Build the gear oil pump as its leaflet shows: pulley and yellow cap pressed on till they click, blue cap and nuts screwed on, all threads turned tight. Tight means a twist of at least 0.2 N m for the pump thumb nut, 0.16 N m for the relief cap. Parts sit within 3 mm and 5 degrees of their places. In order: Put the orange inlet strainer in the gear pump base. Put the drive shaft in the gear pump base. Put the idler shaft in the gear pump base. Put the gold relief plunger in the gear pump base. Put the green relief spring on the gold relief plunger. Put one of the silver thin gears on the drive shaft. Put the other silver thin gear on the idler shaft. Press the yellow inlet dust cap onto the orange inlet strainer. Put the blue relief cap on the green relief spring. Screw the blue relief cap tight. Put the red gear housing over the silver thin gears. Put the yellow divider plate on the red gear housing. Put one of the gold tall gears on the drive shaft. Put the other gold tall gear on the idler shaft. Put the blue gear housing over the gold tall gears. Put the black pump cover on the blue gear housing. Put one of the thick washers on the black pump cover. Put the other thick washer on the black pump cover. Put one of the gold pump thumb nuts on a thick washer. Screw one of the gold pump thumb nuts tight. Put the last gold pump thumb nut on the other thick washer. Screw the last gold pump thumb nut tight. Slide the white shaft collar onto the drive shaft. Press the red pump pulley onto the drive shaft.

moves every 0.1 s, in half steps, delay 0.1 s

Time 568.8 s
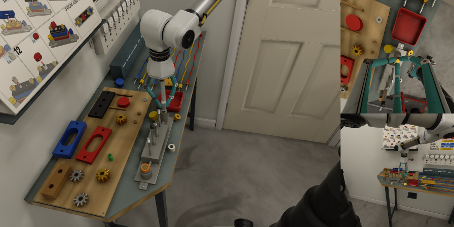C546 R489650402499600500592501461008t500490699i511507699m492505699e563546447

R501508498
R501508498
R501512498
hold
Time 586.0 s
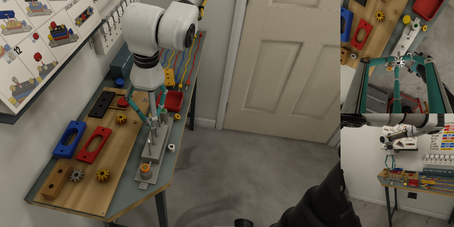C546 R481631370495600502597505477025t500485698i518511699m481509699e543541437

hold
hold
hold
R501498498498496499500
R499498502496492495500t499511497
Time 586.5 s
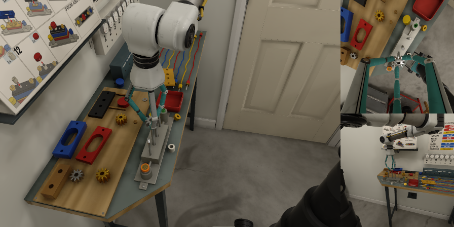C546 R481632370495600501597505478025t500485699i518511699m481510699e543541437

R496500503495490493500t499511497i483493495
R497502501t499511497
R499506497t499511496
R502508496
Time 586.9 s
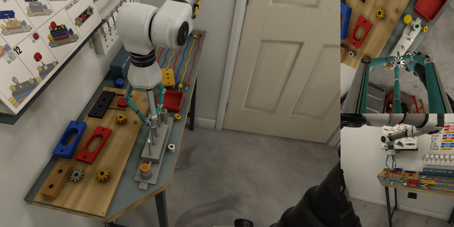C546 R481632370499600499598501482026t500485699i518511699m481510699e542541437

R504510497
R503510499
R501508498
hold
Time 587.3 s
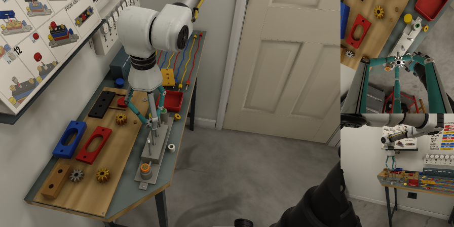C546 R481634370499600499598501482025t500485698i518511699m481510699e543542437

R502500496
R502498496
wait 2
R501514498
R502530496
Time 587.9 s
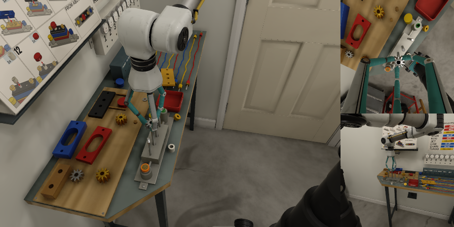C546 R481635370498600499598501482025t500485698i518511699m481510699e542542437

R502548496
R502554496
R501558498t499510497i482494495
R501558498
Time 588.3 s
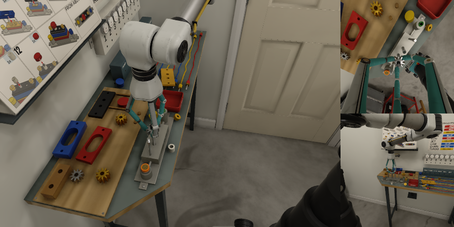C546 R481644370499600499598501482025t500485698i518511699m481510699e542547435

R501558498
R502556496
R502544496e498518495
R502532496
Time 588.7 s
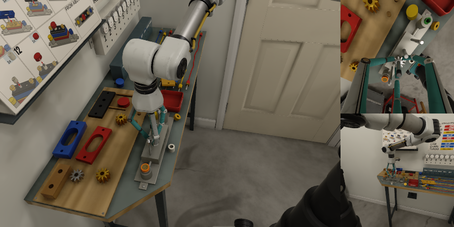C546 R481654370499600499598501482026t500485698i518512699m481510700e541552434

R501516498
hold
hold
hold
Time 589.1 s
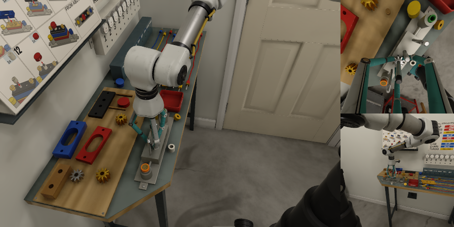C546 R481657370499600499598501482025t500485698i518512699m481510700e541553433

Rt499508498i486495496m517491494
R502494496t500503499i495498498m506497498
Rt500499500i501500500m499500500
Rt500499500i501501500m499501500
Rt500498500i501501500m499501500
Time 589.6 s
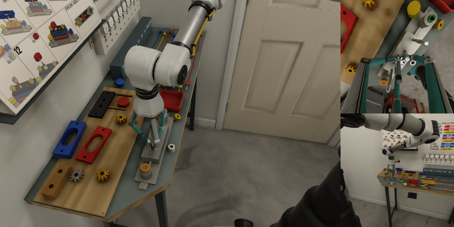C546 R481656370499600499598501482029t500484699i519512699m479511700e541553434

Rt500498500i502501500m499501500
Rt500493500i504502500m497502500
R501496498t500493501i504502500m497502500
R503482499499500502500i502501500
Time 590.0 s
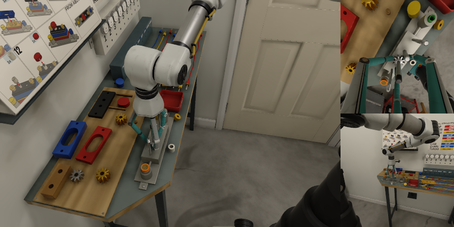C546 R481656370499600499598501482036t500479699i522514699m477512700e541552434

R504466500497502501500i499499500m501500500
R504452500494502503500t500499500
R504446500494504503500t500499500
R502446501493504505500
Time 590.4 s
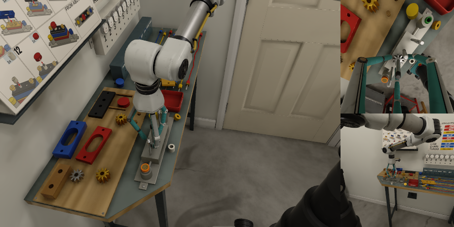C546 R481651370497600497598502481039t500475700i523514699m477513700e544550436

R496444503490506506500
R484440505487512507500
R466436504485520507500
R435444494482538508500
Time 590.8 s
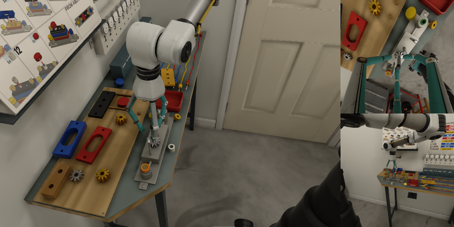C546 R479641371493599491597504476039t500475700i522513699m477513700e548546440

R410462478477554508500e482496490
R390488456475572504500
R381510438473582504500
R382530424470586500500
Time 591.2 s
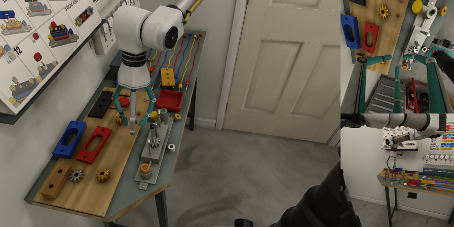C546 R463636366485597481584502445039t500475700i522513699m477513700e542548435

R385540419470584497500
R389548419466582495500
R390552422466578495500
R396556427466572495500
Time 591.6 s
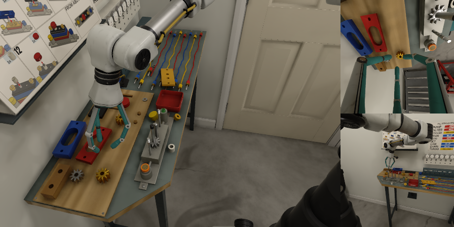C546 R445642354478594474552489415039t500475700i522513699m477513700e533555427

R405556437468564496500e460558428
R427550454474548497500
R451544469483532498500
R476528485491516500500
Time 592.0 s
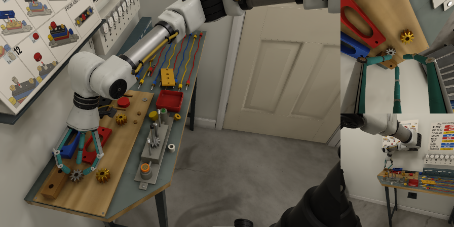C546 R426652342469589467514469406039t500475700i522513699m477513700e525567412

hold
hold
hold
hold
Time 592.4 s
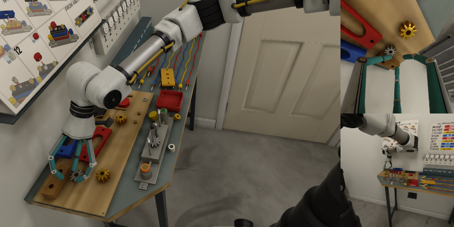C546 R424655340468588466509467406039t500475700i522513699m477513700e524568411

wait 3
Rt500501500i500499500m501500500
Rt500508498i491494498m510495497
Rt500503500i498499500m503499500
Rt500505499i494497499m506496499
Rt500498501i502501501m498501501
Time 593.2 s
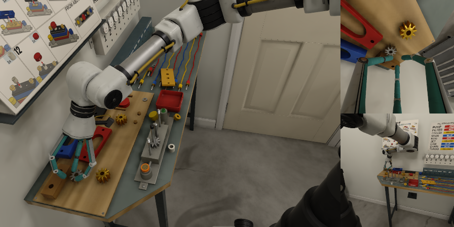C546 R424655341468588466509467406028t500479699i518510699m483510699e525568411

hold
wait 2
R502508496
R502518496
R502528496
